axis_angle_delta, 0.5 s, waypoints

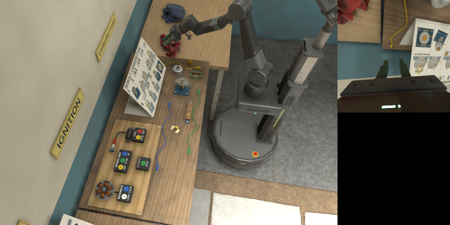R 700 -164 165, 75 21 -63, -27 96 0, 30. Base. Camera 400 1185 1420, 12 -53 -84, -98 -17 -3

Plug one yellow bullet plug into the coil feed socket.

position: 15.3 2.6 -10.4; rotation: 0.00 -0.12 0.99 2.6
